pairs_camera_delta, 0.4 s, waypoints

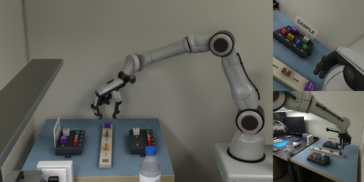R -143 116 1712, -2 95 32, -100 0 -6, 48, tips 21 32 177, 34 100 178, 9 101 178, -14 57 94, -30 56 84. Camera 734, 1 -95 -31

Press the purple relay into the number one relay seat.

position x=-1 y=+25 z=+7 rotation rx=-0.2 ry=+0.7 rz=+0.1 grip=-10 thumb thumb_x=+0 thumb_y=+6 thumb_z=+0 index index_x=+0 index_y=-4 index_z=+0 middle middle_x=+0 middle_y=-5 middle_z=+0 ring ring_x=+0 ring_y=+0 ring_z=+0 little little_x=+0 little_y=-1 little_z=-1
